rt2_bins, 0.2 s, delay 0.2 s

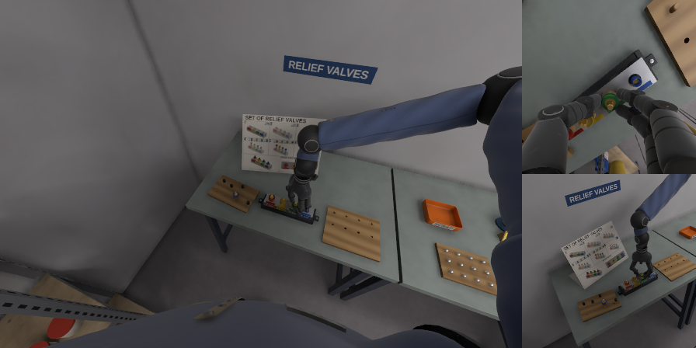R 603 -94 73, 0 0 -100, -82 -57 0, 23, tips 0 -24 177, 15 21 178, -15 22 178. Base. Camera 134 4 825, 63 8 -77, 12 -99 0

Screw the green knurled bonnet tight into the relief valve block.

0 128 128 128 128 128 128 198 128 128 128 128 128 128 128 128 128 128 128 128
